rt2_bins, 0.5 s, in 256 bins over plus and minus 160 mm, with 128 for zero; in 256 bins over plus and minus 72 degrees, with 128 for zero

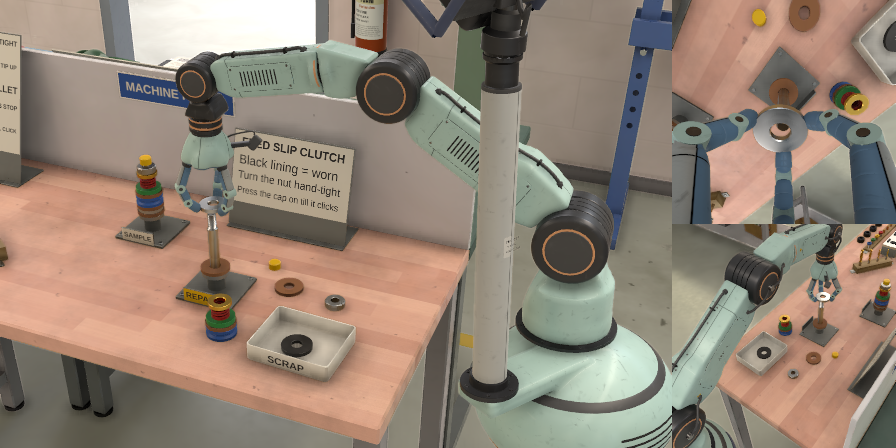R 515 399 198, 0 1 -100, -72 69 0, 47, tips 0 -37 146, 27 15 146, -23 13 146. Base. Camera -838 962 1000, 73 -46 -50, -52 -85 1

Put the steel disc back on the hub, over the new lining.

0 127 132 105 129 128 129 197 128 128 128 128 128 128 128 127 127 128 128 128
